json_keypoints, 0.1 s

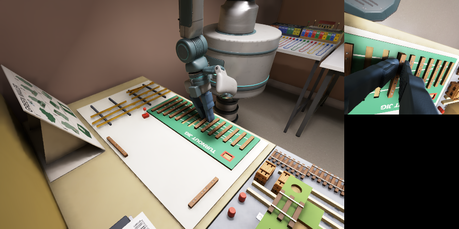R 343 203 709, -10 35 -93, -13 93 36, 8. Base. Camera 744 575 1126, -43 -67 -60, -83 56 -2
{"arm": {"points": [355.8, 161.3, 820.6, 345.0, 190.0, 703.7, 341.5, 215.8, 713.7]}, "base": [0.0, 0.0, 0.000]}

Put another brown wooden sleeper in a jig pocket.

{"arm": {"points": [357.3, 160.9, 819.6, 346.4, 190.4, 703.0, 343.2, 214.4, 712.3]}, "base": [0.3, -0.1, 0.000]}
